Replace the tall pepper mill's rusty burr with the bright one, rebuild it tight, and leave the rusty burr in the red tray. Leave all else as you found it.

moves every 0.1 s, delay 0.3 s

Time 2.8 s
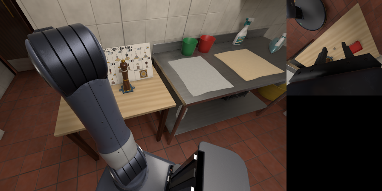C549 R424607360500600499401500517050e475529295

R526500539500540500500
R526500539500541499500
R526500539500541499500
R525500540501540500500
R525500539501540500500
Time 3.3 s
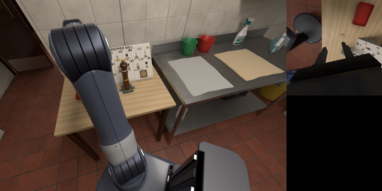C549 R438607382499600499442500582050e475533306

R525500539500541500500
R525500539500541500500
R525500539501541499500
R525499538501540499500
R525499538500540500500
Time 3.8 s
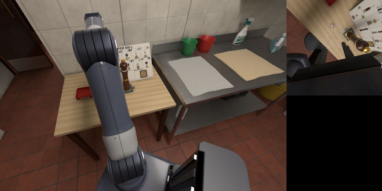C549 R452607404499600499517501598050e476540322

R525500537500540500500
R523501535501538500500
R519500529501530500500
R514499520500522500500
R507500510500512500500
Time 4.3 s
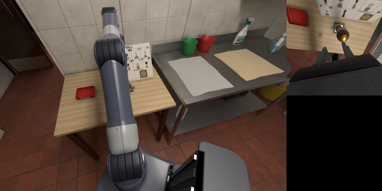C549 R467608427500600500585500553050e480557344

hold
hold
hold
hold
hold
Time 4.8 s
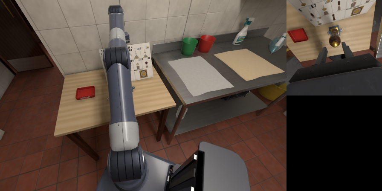C549 R471608433500600500594500534050e481565351

R500498498
hold
R500498499
hold
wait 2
R501509496
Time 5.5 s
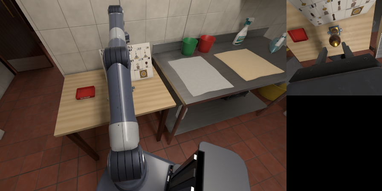C549 R471607432500600500594500534050e481565350

R503519493500501500500
R503523494
R502523496501500500488
R501517498
R500509498
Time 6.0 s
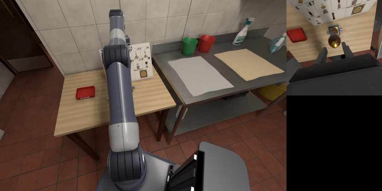C549 R472613431500600499594500534050e481562348

R500504499
hold
hold
R500498499500500500462
hold
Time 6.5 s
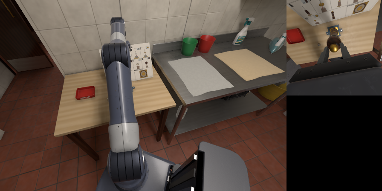C549 R472620430500600500594500534038e482560346

hold
hold
hold
hold
R500500499500477500500
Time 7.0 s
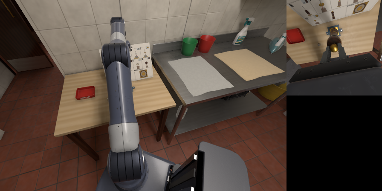C549 R472620430500600500594500534025e482560346

R500500499500454500500
R500500499500446500500
R500500499500446499500
R500500499500446499500
R500500499500446500500
R500500499501446500500
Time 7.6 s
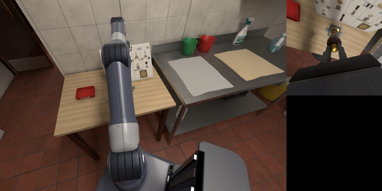C549 R472620430500600500545500589025e482560347

R500500499501445500500
R500500499500446500500
R500500499500445500500
R500500499501445500500
R500500498501445500500
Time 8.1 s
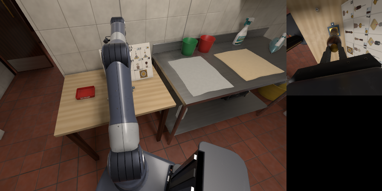C549 R472620430500600500455500589025e482560347

R500500499500445500500
R500500499500446499500
R500500499500446499500
R501500498500446500500
R501500499500445500500
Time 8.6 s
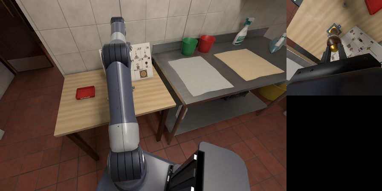C549 R472620431500600500400500506025e482560347

R501500499501445499500
R500500499501446499500
R501500499500446499500
R501500499500445499500
R501500499501446500500
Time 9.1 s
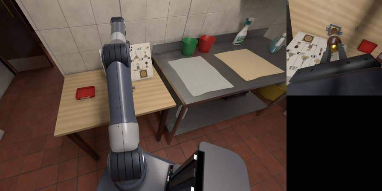C549 R472620430500600500444500417025e482560347

R501500499501445500500
R501500499501445499500
R500500499501445499500
R500500499500446500500
R501500499500446500500
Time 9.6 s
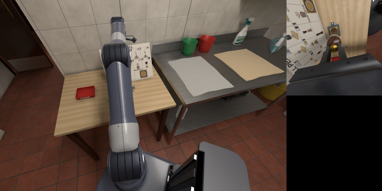C549 R472620430500600499544500410025e482560347

R501500499501449500500
R501500499501468500500
hold
hold
hold
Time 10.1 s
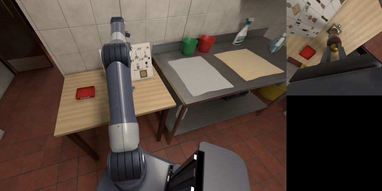C549 R472620430500600500599500485025e482560347

R500500500500500500510
R500500500500500500509
hold
hold
R500498499500513500500
R500499499500535500500
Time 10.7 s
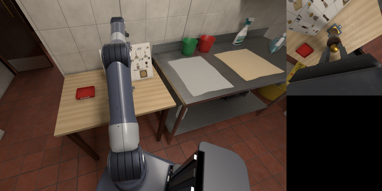C549 R472620430500600500599500489034e482560347

R500499499500550500500
R500499498500554500500
R500499498500555500500
R500499499500554500500
R500499499500554500500
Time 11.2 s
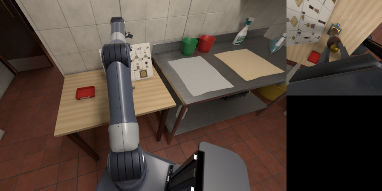C549 R472620431500600500585500447034e482560347

R500500499500554500500
R500499499500555500500
R500499499500555501500
R500499499500555501500
R500499499500554500500
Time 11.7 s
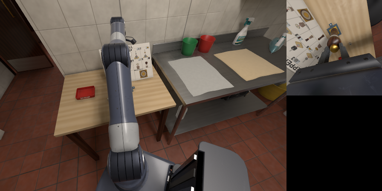C549 R472620430500600500498500400034e482560347

R500499499500555500500
R500500499500554500500
R501499499500554500500
R500499499500554501500
R500499499500555501500
